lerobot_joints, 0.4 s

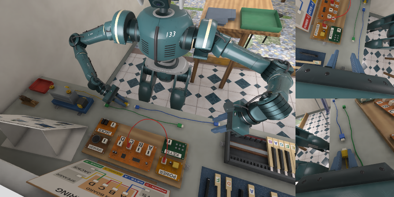R joints 28 72 -63 120 -63 40 -78, 311 -152 16, 1 82 -57, 100 0 0, 19. L joints 63 72 -47 98 -67 97 -62, 421 329 214, -2 -50 -87, -100 1 2, 38. Torso joints 362. Base. Camera 768 203 770, -56 -24 -79, -34 94 -5
{"right_j1.pos": 28.5, "right_j2.pos": 72.5, "right_j3.pos": -63.0, "right_j4.pos": 119.6, "right_j5.pos": -63.3, "right_j6.pos": 39.6, "right_j7.pos": -78.2, "right_grip.pos": 17, "left_j1.pos": 63.5, "left_j2.pos": 72.2, "left_j3.pos": -46.8, "left_j4.pos": 97.8, "left_j5.pos": -67.3, "left_j6.pos": 96.9, "left_j7.pos": -61.9, "left_grip.pos": 35, "t1.pos": 361.9, "forward.pos": 0.0, "left.pos": 0.0, "turn_left.pos": 0.0}

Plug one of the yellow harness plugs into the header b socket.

{"right_j1.pos": 30.3, "right_j2.pos": 73.6, "right_j3.pos": -62.4, "right_j4.pos": 122.3, "right_j5.pos": -64.4, "right_j6.pos": 40.2, "right_j7.pos": -74.1, "right_grip.pos": 8, "left_j1.pos": 63.5, "left_j2.pos": 72.3, "left_j3.pos": -46.8, "left_j4.pos": 97.8, "left_j5.pos": -67.3, "left_j6.pos": 96.9, "left_j7.pos": -61.9, "left_grip.pos": 35, "t1.pos": 361.7, "forward.pos": -0.1, "left.pos": -0.2, "turn_left.pos": 0.0}
